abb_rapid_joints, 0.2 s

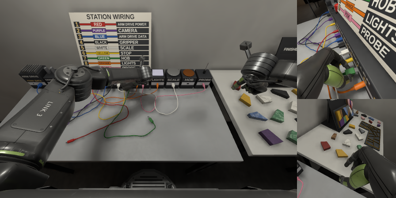R joints 116 68 -122 116 -125 91 -40, 477 -420 1024, 34 3 -94, 8 -100 0, 15, tips 14 25 125, 15 68 125, 7 43 74, -10 40 66, -22 39 60. L joints 83 4 -112 58 -122 88 -21, 629 117 880, 41 -2 -91, -3 -100 1, 4, tips 16 -33 124, 17 -60 125, 7 -45 63, -10 -43 56, -22 -42 51. Torso joints 451. Base. Head 0 51. Camera 99 -2 1413, 62 0 -78, 0 -100 0
T_ROB_R: MoveAbsJ [116.1,68.2,-122.3,115.5,-124.6,91.1,-40.3], vmax, fine, tool0;
T_ROB_R: g_MoveTo 15.4;
T_ROB_R: Set_thumb [14.4,25.4,124.7];
T_ROB_R: Set_index [15.0,68.2,125.3];
T_ROB_R: Set_middle [6.6,43.3,74.1];
T_ROB_R: Set_ring [-9.9,39.9,65.7];
T_ROB_R: Set_little [-21.6,39.1,59.8];
T_ROB_L: MoveAbsJ [83.4,4.2,-112.0,57.9,-122.1,88.2,-21.1], vmax, fine, tool0;
T_ROB_L: g_MoveTo 4.4;
T_ROB_L: Set_thumb [15.9,-33.2,123.9];
T_ROB_L: Set_index [17.4,-60.1,125.5];
T_ROB_L: Set_middle [6.8,-45.1,63.0];
T_ROB_L: Set_ring [-9.9,-43.5,55.6];
T_ROB_L: Set_little [-22.1,-42.0,50.6];
Set_torso [450.8];
Set_base [0.0,0.0,0.0];
Set_head [0.1,51.4];

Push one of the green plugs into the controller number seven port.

T_ROB_R: MoveAbsJ [116.1,68.2,-122.3,115.4,-124.6,91.0,-40.3], vmax, fine, tool0;
T_ROB_R: g_MoveTo 15.1;
T_ROB_R: Set_thumb [13.9,26.1,124.0];
T_ROB_R: Set_index [15.0,67.5,125.0];
T_ROB_R: Set_ring [-9.9,39.8,65.7];
T_ROB_R: Set_little [-21.0,39.1,59.7];
T_ROB_L: MoveAbsJ [83.3,4.0,-112.0,57.5,-122.1,88.0,-21.2], vmax, fine, tool0;
T_ROB_L: g_MoveTo 0.0;
T_ROB_L: Set_thumb [18.1,-52.6,116.9];
T_ROB_L: Set_index [19.6,-38.1,116.2];
T_ROB_L: Set_middle [6.8,-44.4,63.0];
T_ROB_L: Set_ring [-10.0,-42.8,55.8];
T_ROB_L: Set_little [-21.7,-42.1,50.5];
Set_base [0.1,-0.1,0.0];
